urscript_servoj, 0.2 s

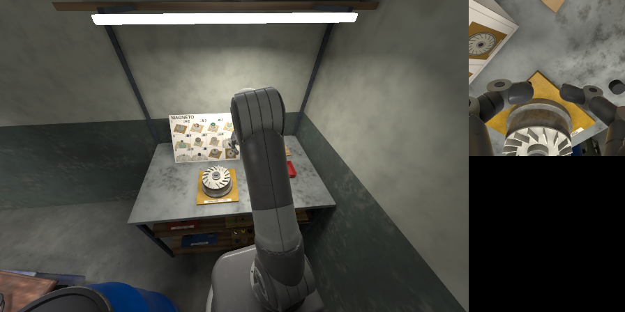R joints -8 31 -18 94 -8 67 115, 629 -57 119, -1 0 -100, -84 -54 0, 30, tips 0 -28 158, 30 124 157, 0 25 160, -30 124 157. Torso joints 630. Camera 19 136 752, 69 -18 -70, -25 -97 0
servoj([-0.1335, 0.5330, -0.3111, 1.6490, -0.1317, 1.1669, 2.0087])
rq_move(205)
set_thumb([0.000, -0.028, 0.158])
set_index([0.030, 0.124, 0.157])
set_middle([0.000, 0.025, 0.160])
set_ring([-0.030, 0.124, 0.157])
set_torso([0.630])

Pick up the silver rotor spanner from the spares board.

servoj([-0.0717, 0.6200, -0.3413, 1.5441, -0.0957, 1.1913, 2.0306])
set_middle([0.000, 0.026, 0.160])
